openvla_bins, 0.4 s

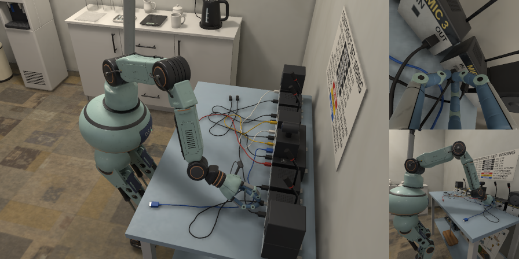R 230 259 1242, 87 48 9, -3 24 -97, 7, tips 0 -15 145, 4 1 142, -12 9 145. Base. Camera 1027, 0 -78 -62

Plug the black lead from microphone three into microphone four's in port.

134 129 126 128 128 128 0 128 131 126 125 126 125 131 126 126 128 128 128
